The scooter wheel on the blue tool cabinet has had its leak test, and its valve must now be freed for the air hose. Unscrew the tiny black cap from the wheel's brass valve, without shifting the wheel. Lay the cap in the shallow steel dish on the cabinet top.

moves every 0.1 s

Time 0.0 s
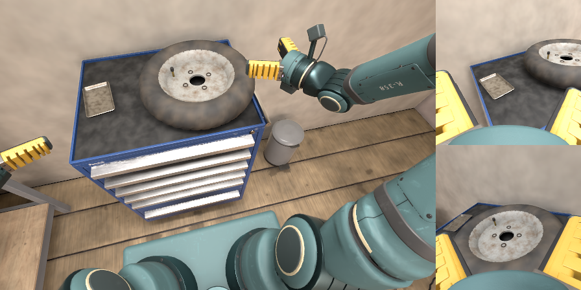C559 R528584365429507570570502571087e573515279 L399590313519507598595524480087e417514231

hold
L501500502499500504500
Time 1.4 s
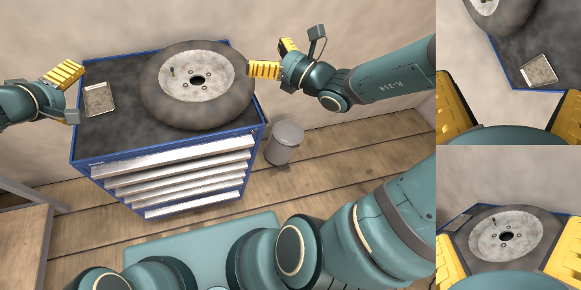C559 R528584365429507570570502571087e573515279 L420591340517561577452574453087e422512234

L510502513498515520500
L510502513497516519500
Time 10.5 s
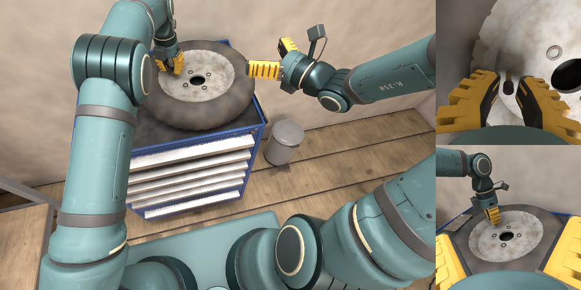C559 R528584365429507570570502571087e573515279 L461623401500600500596500471021e461557318

L500499500500504500500
L500499500500511500500
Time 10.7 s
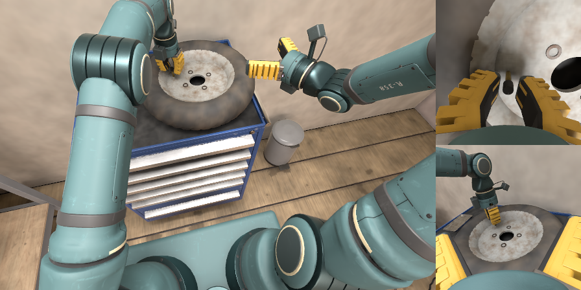C559 R528584365429507570570502571087e573515279 L461623401500600500595500467021e461557318

L500499500500521500500
L500499500500532500500
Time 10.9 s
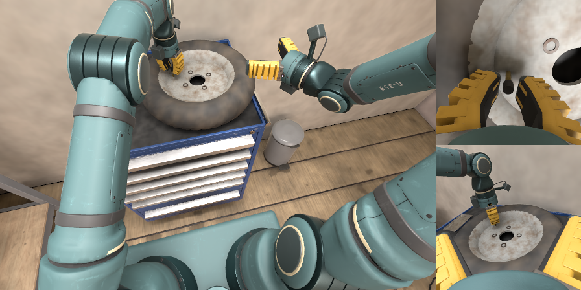C559 R528584365429507570570502571087e573515279 L461623400500600500587500452021e460557318

L500499500500542500500
L500499500500548500500
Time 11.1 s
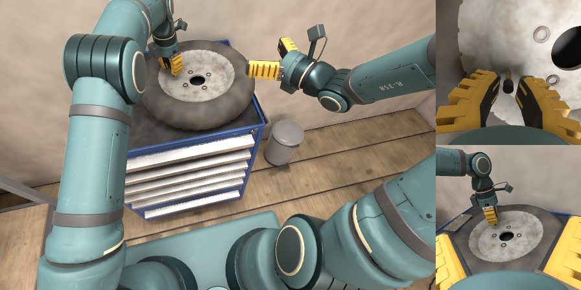C559 R528584365429507570570502571087e573515279 L461623401500600500568500427021e459557318

L500499500500552500500
L500499500500552500500
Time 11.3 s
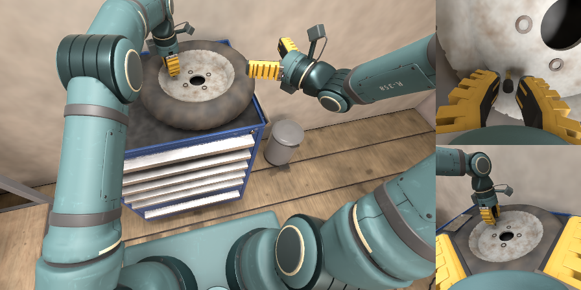C559 R528584365429507570570502571087e573515279 L461623400500600500537500407021e457557318

L500500500500552500500
L500500500500553500500
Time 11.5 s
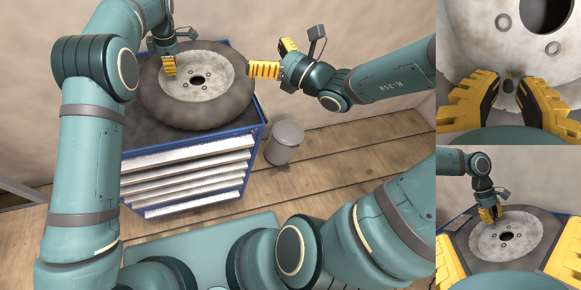C559 R528584365429507570570502571087e573515279 L461623401500600500500500400021e455557318

L500500500500553500500
L500500500500552500500
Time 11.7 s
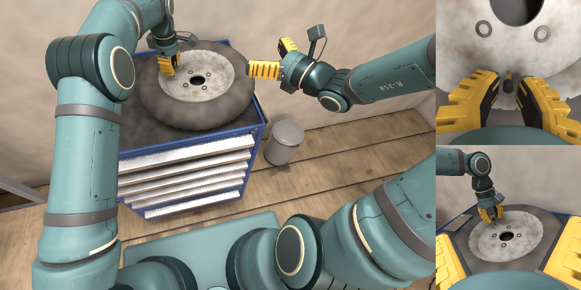C559 R528584365429507570570502571087e573515279 L461623401500600500464500407021e453557318

L500500500500554500500
L500500500500554500500
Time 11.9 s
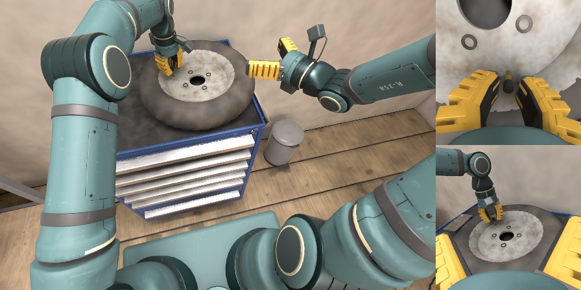C559 R528584365429507570570502571087e573515279 L461623400500600500432500427021e451557318

L500500500500553500500
L500500500500553500500
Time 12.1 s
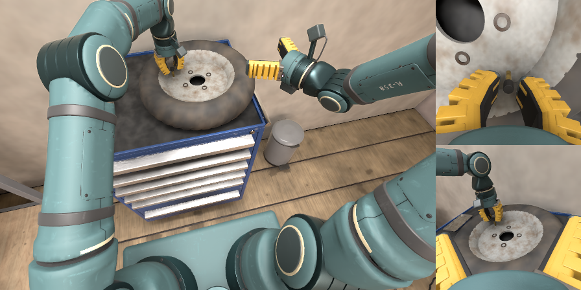C559 R528584365429507570570502571087e573515279 L461623400500600500409500458021e450558318

L500500500500552500500e489504501
L500500500500552500500
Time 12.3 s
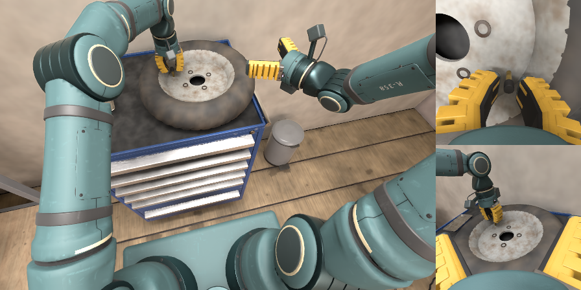C559 R528584365429507570570502571087e573515279 L461622400500600500400500493021e448558318

L499501500500553500500
L500501500500553500500
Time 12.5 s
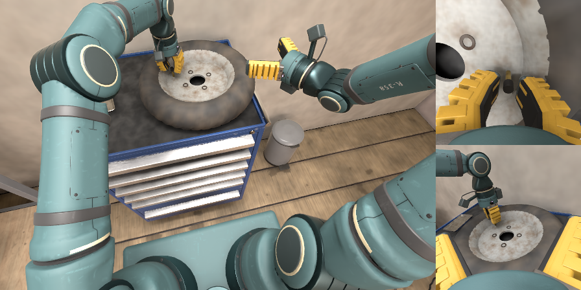C559 R528584365429507570570502571087e573515279 L461623400500600500405500531021e446559319

L500501500500550500500
L501501500500547500500
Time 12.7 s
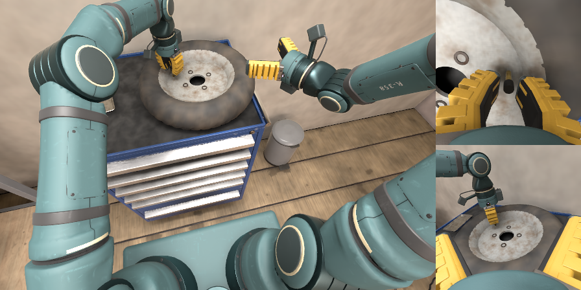C559 R528584365429507570570502571087e573515279 L461623400500600500421500562021e444560319

L500502500500538500500
L500502500500528500500
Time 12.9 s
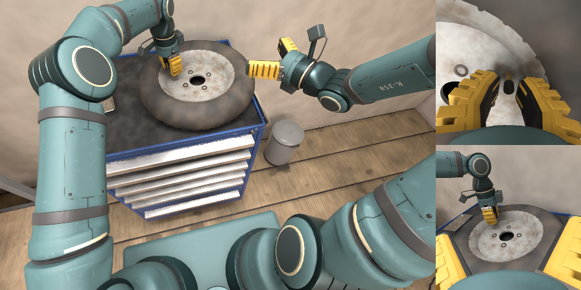C559 R528584365429507570570502571087e573515279 L461623400500600500440500580021e443561319

L500501500500517500500
hold
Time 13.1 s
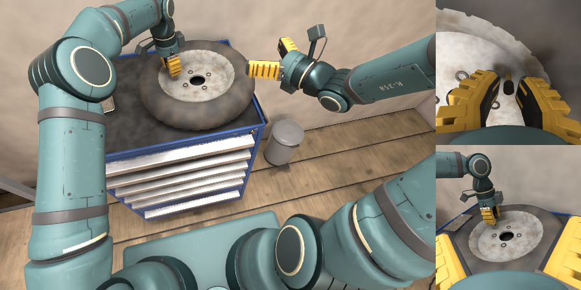C559 R528584365429507570570502571087e573515279 L461623400500600500448500585021e443561319

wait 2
L500500500500500500479
hold
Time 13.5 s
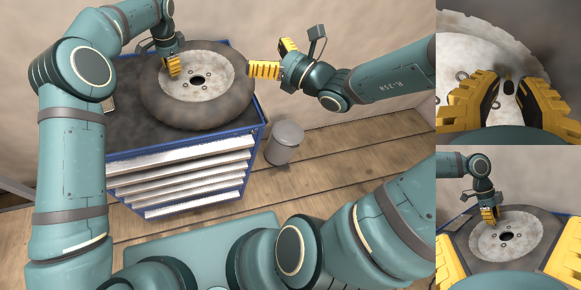C559 R528584365429507570570502571087e573515279 L461623400500600500448500585021e443561319

hold
hold
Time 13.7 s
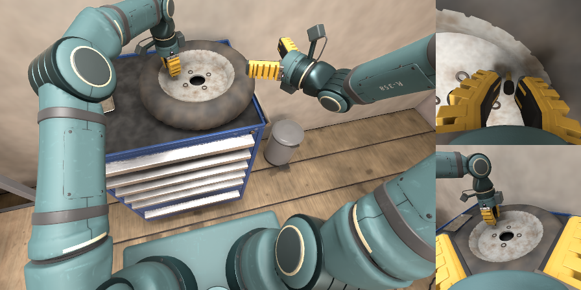C559 R528584365429507570570502571087e573515279 L461623400500600500448500585009e443561319

hold
hold
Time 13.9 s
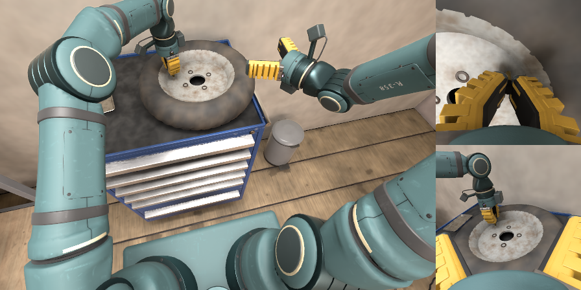C559 R528584365429507570570502571087e573515279 L461623401500600500448500585004e443561319

hold
hold
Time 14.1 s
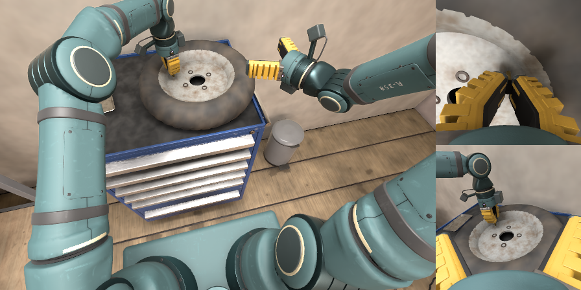C559 R528584365429507570570502571087e573515279 L461623401500600500448500585004e443561319

L500501500500496500500
L500501500500490500500
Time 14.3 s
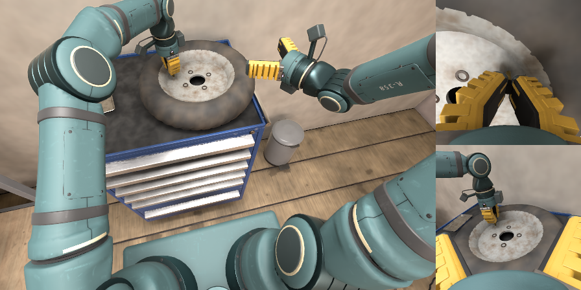C559 R528584365429507570570502571087e573515279 L461623401500600500445500583003e443561319

L500501500500479500500
L500501500500468500500
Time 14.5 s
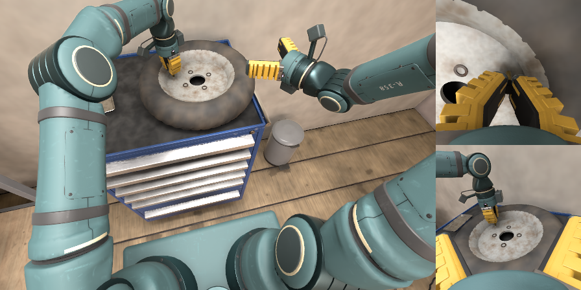C559 R528584365429507570570502571087e573515279 L461623401500600500432500573003e443561319

L500501500500458500500
L500501500500451500500
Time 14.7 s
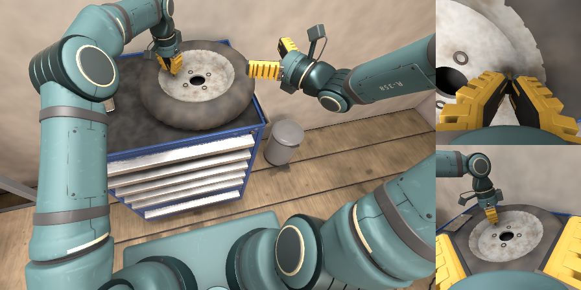C559 R528584365429507570570502571087e573515279 L461623401500600500412500547003e445560319

L500501500500448500500
L500501500499448500500
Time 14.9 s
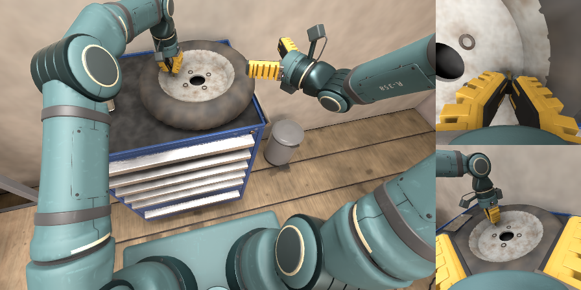C559 R528584365429507570570502571087e573515279 L461623401500600500401500513003e446559319

L500502500499447500500
L500502500500447500500
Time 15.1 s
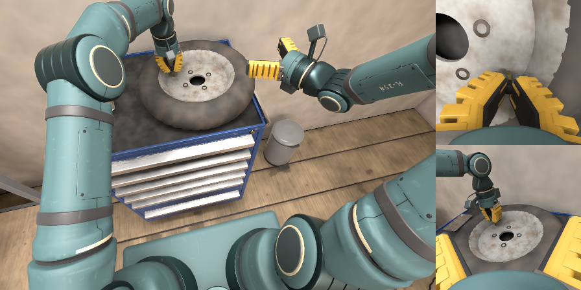C559 R528584365429507570570502571087e573515279 L461623401500600500403500475003e448559319

L500502499500447500500
L500502499500447500500
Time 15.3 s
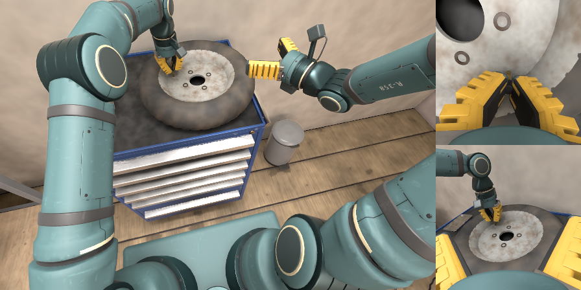C559 R528584365429507570570502571087e573515279 L461623401501600500419501441003e449558318

L500502500499447500500
L500502500499447500500
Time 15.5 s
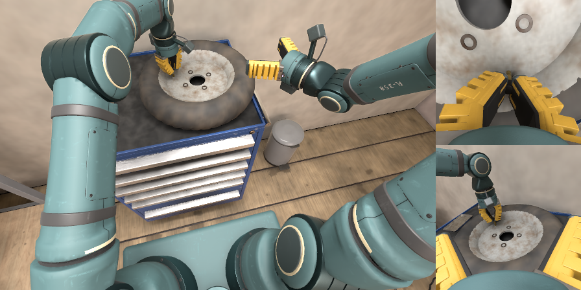C559 R528584365429507570570502571087e573515279 L461623401501600500447500415003e451558318

L500502500500447500500
L500502499500448500500
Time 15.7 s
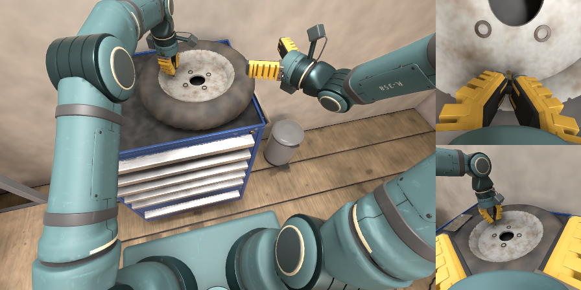C559 R528584365429507570570502571087e573515279 L461623401500600501482501402003e453557318

L500502499500447500500e506499501
L500502500499448500500
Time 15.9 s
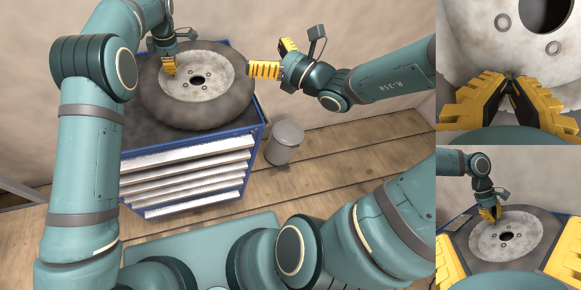C559 R528584365429507570570502571087e573515279 L461623401500600501518501402003e454557318

L500502500499447500500
L500502499499447500500
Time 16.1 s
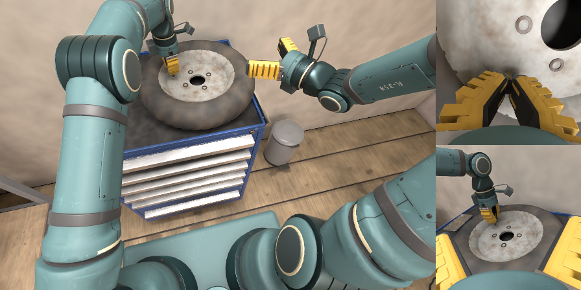C559 R528584365429507570570502571087e573515279 L461623401500600500553500415003e456557318

L500501499500448500500
L500500499500453500500
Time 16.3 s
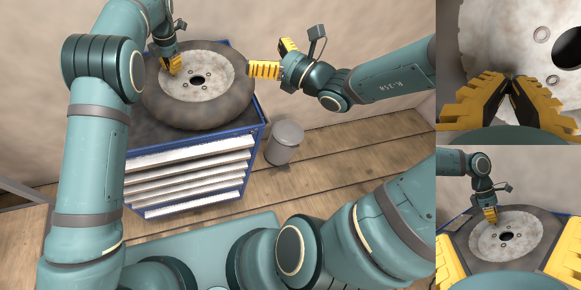C559 R528584365429507570570502571087e573515279 L461623400500600500580500440003e458557318

L500499500500462500500
L500498500499473500500
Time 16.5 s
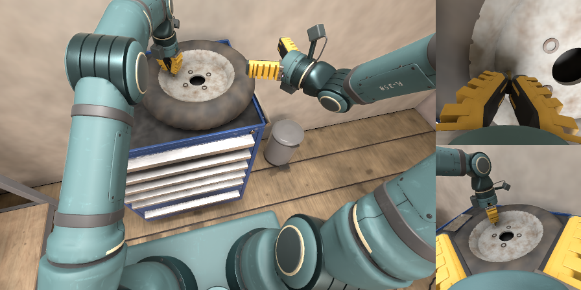C559 R528584365429507570570502571087e573515279 L461623400500600500592500462003e459557317

L501497500500484500500
L500498500500493500500
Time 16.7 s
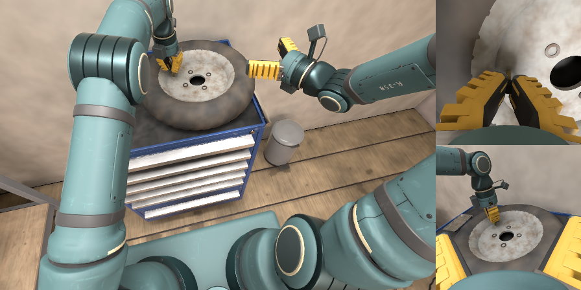C559 R528584365429507570570502571087e573515279 L461622400500600500596500471003e460557317

hold
hold
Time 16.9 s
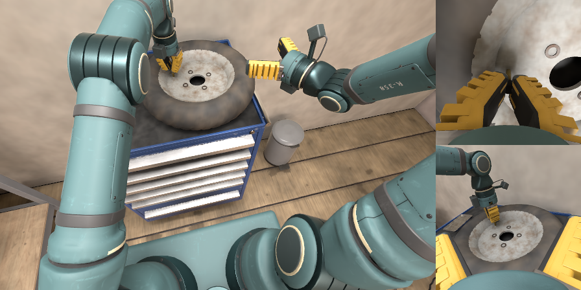C559 R528584365429507570570502571087e573515279 L461622400500600500596500471003e460557317

L500496500
L499491499501500501500
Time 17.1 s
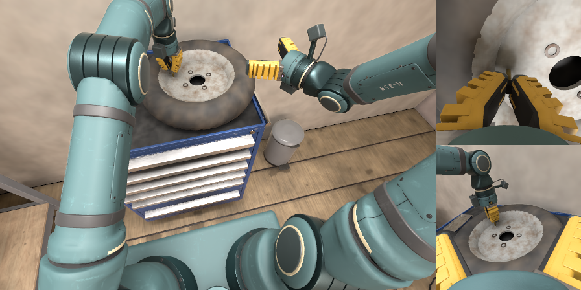C559 R528584365429507570570502571087e573515279 L461621400500600500596500471003e460557317

L495485498504500502500
L490483497508500503500
